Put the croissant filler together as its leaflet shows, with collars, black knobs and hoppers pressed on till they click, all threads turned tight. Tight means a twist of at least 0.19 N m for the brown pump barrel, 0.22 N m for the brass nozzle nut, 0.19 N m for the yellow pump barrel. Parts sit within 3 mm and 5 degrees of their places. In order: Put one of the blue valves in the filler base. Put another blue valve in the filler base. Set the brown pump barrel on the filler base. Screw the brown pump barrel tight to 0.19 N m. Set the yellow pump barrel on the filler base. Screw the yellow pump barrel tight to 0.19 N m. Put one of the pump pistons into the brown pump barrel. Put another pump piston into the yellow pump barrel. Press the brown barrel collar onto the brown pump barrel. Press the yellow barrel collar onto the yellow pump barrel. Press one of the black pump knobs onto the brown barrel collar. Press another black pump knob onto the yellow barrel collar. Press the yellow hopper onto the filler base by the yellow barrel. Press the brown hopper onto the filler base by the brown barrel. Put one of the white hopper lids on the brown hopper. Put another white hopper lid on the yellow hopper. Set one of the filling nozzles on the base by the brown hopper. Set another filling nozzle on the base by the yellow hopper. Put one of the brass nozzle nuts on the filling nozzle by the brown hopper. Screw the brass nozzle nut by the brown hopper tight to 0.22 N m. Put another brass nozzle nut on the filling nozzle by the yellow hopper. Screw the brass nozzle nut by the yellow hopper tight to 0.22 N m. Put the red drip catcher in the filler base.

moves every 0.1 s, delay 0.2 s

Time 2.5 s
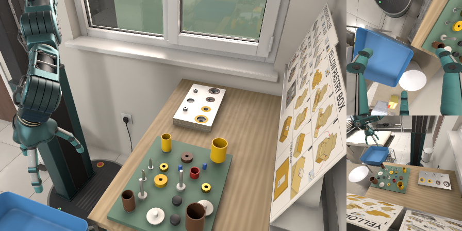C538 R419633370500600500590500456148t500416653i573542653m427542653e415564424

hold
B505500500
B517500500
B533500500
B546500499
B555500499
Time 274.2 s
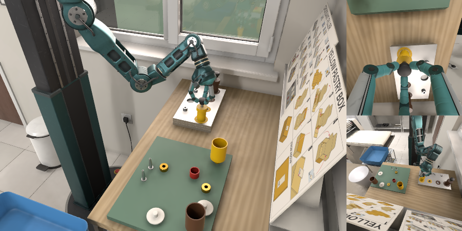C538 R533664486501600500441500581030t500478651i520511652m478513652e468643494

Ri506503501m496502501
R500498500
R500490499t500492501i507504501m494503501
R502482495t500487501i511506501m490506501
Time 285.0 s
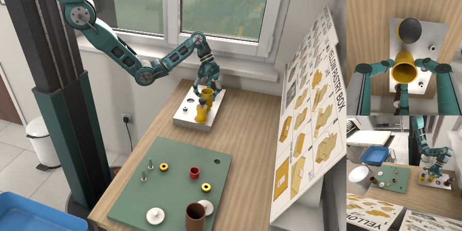C538 R540669506500600500429500570056t500465652i531518652m468519652e471640502

Rt500493500i506503500
hold
R499498500t500498501i502501501
R499488500m500500501
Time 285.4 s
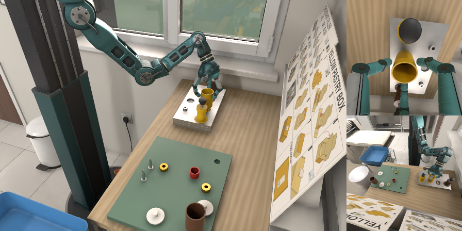C538 R540668506500600500429500570066t500459652i536521652m464521652e471640502

R500477497m500500501
R498472481500501500500
R495475463500503501500
R492483451500504501500
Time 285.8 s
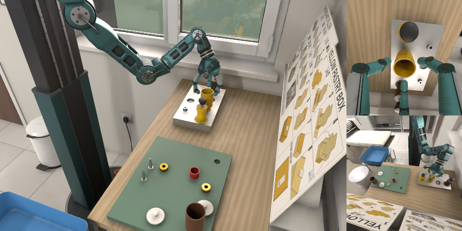C538 R540662505501600500429500570069t500458653i537521653m463521653e472639502

R492490445500504500500
R491496443499504500500
R491499443499503500500
R492500444500503500500
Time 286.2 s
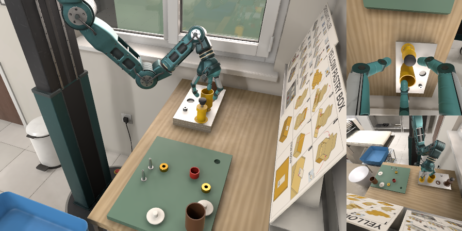C538 R537656484500600501433500574069t500458653i537521653m463521653e474639494

R492500444500504500500
R491500443500504501500
R491500443499504500500
R492499443499504500500
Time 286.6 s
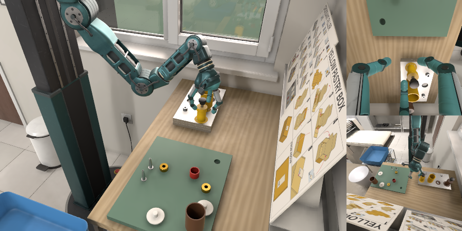C538 R533656458500600501437499578068t500458653i537521653m463521653e472640479

R492499444499504500500
R492500444500504500500
R491500443500504500500
R491500443499504500500
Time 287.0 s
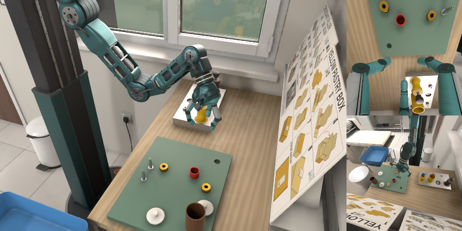C538 R529655437500600500441500581068t500458653i537521653m463521653e471639470

R492499443499504500500
R492500444500503500500
R492499444500504499500
R491500444499504499500
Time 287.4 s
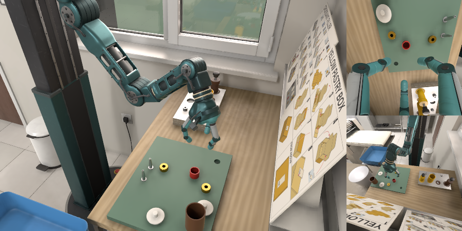C538 R525655410499600501446499584068t500458653i537521653m463521653e470634455

R491500443499504500500
R492500444499503500500
R492501444499504500500
R492504444
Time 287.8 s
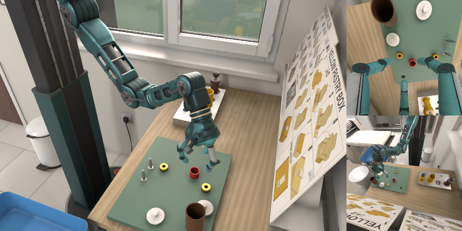C538 R521655386499600501451499587068t500458653i537521653m463521653e470626442

R492508445499503499500
R493515451
R494522459
R497523476499499500500
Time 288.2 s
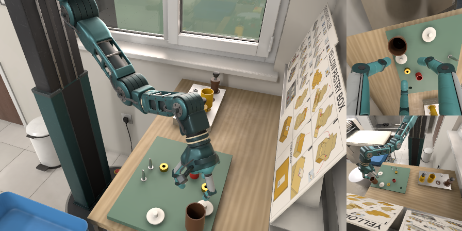C538 R518659364500600501455499589068t500458653i537521653m463521653e469613429

R500520491499498500500
R501512499
hold
hold
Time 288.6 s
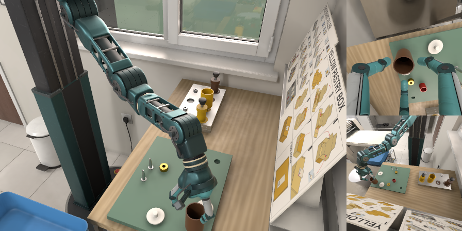C538 R517667357499600500453499588068t500458653i537521653m463521653e469607425

R501505500
R502510500
R502514500
R501515501
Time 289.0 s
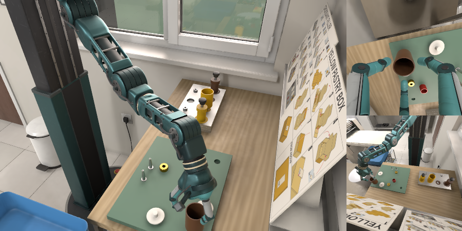C538 R517668357500600500453500588068t500458653i537521653m463521653e469607425

R500512501
R500509500
hold
hold
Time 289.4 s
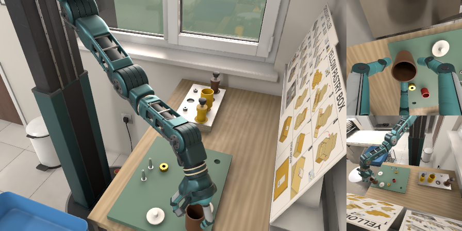C538 R517674357500600500453500588068t500458653i537521653m463521653e469605425

hold
Rt500506500i495497500m505497500
hold
Rt500506500
Rt500506500i495497500m505497500
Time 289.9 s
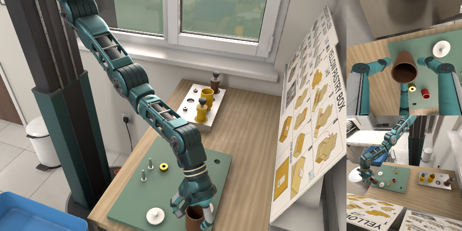C538 R517674357500600500453500588064t500460653i535520653m465520653e470604424

Rt500506500i495497500m505497500
Rt500503500i495497500m505497500
Rt500505498i493496498m507496498
R500498500t500514495i483490493m517490493
R500489500t500522491i474485487m527485487
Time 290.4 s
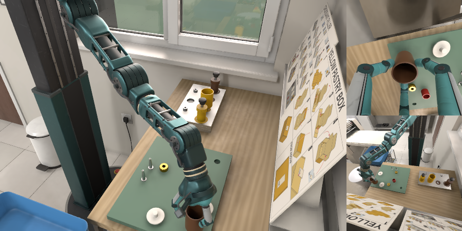C538 R517674357500600500453500588054t500466653i531518653m469518653e470604424

R500475500500501499500t500523491i472484486m528484486
R500460500
R500449500500502500500
R500444501
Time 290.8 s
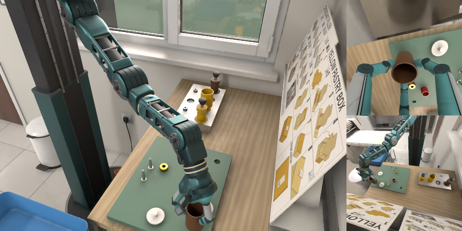C538 R517670357500600500454500589051t500468652i529517652m470517652e469607425

R501444502
R503447510
R507453522
R512469537501497500500
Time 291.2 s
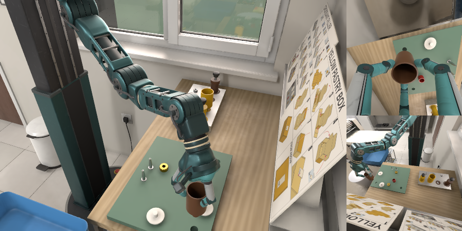C538 R517645358500600500455501589051t500468652i529517652m470517652e470603425

R516485548501495501500
R518496554500494501500
R519499555500494500500
R519501554501494500500
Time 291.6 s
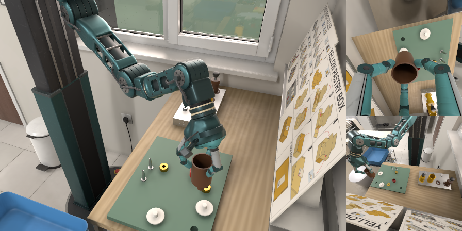C538 R522634371500600500452500588051t500468652i529517652m470517652e474607430

R518501554501494501500
R518501554501494501500
R517501555501494500500
R516500555500494500500
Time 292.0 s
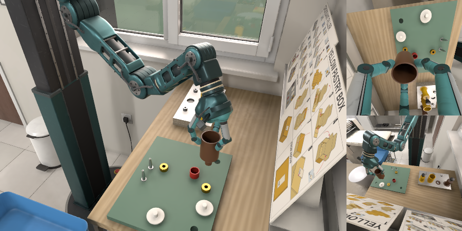C538 R530634393500600500445500583051t500468652i529517652m470517652e479616441

R515500555500494500500
R514500555501494500500
R513500555501494500500
R511500555500494501500
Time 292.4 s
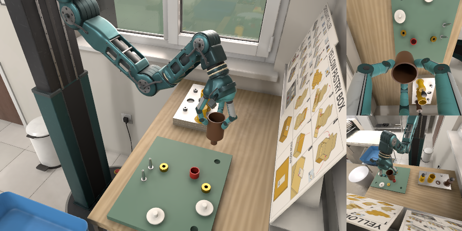C538 R537634416500600499438501578051t500468652i529517652m470517652e483621454

R510499555500494501500
R509499556501494500500
R508500556501494500500
R507500556500494500500
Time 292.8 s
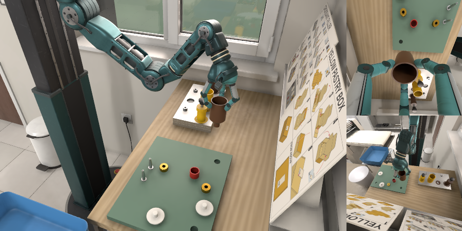C538 R542634442500600500430500572051t500468652i529517652m470517652e487624470

R506499556500494500500
R504499557501494500500
R503500556501494500500
R503500556500495500500
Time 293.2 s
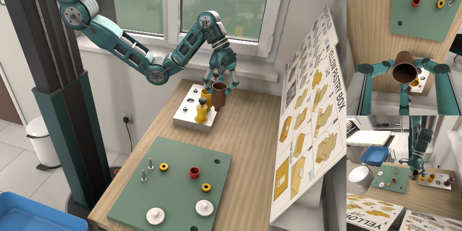C538 R545634463500600500425500566051t500468652i529517652m470517652e488625480

R502500556500495500500
R501499557500494500500
R501500557501494500500
R502499557501494500500
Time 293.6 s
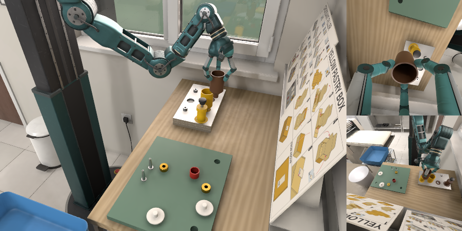C538 R546634487500600500420500560051t500468652i529517652m470517652e488625493

R502501556501494500500
R501508554500495500500
R501518549500495500500t500521492i473486487
R501533534
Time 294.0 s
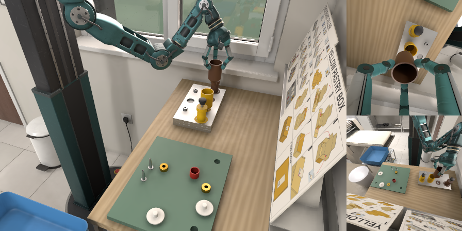C538 R547634513500600500415500552051t500468652i529517652m470517652e487622510

R501546518501498500500
R500552506
R500548500
R499537499
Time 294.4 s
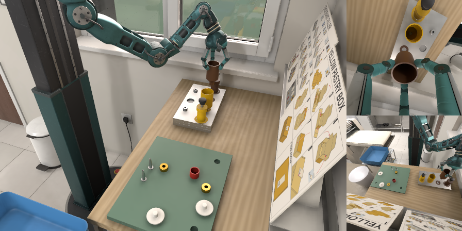C538 R548649526499600500412500548051t500468652i529517652m470517652e481628512

R500524499
R500511500
Ri473486487
Ri473486487
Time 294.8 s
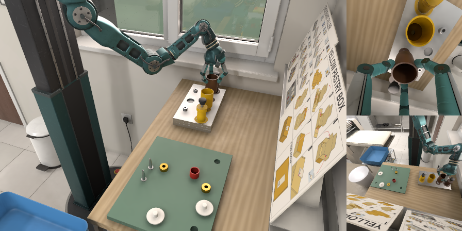C538 R548663526500600501412499548051t500468652i529517652m470517652e477632511

Ri473486487
Ri473486487
R500500500i473486487
R500501500i473486487
R501503499i473486487
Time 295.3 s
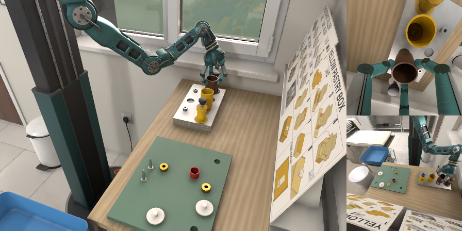C538 R548664526500600501412500548051t500468652i529517652m470517652e477632511

R501504498i473486487
R500504498i473486487
R500504500i473486487m528483486
R500505500i473486487
